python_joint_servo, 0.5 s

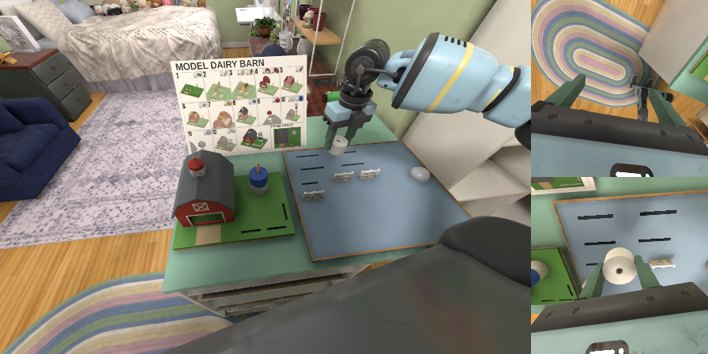R joints 124 57 -94 94 -88 90 38, 538 -352 125, 1 -1 -100, -1 -100 1, 50. L joints 151 78 -108 119 103 -99 41, 403 397 206, 0 0 -100, 0 -100 0, 110. Torso joints 381. Base. Head -18 50. Camera 197 -24 479, 61 -20 -77, -31 -95 0
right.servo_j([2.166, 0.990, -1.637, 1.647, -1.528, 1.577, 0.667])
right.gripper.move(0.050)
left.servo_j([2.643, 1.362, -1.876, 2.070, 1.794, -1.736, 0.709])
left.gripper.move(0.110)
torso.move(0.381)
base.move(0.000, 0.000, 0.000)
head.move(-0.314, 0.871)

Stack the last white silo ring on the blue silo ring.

right.servo_j([2.210, 0.764, -1.614, 1.698, -1.473, 1.609, 0.943])
right.gripper.move(0.040)
left.servo_j([2.648, 1.363, -1.873, 2.070, 1.797, -1.740, 0.709])
torso.move(0.379)
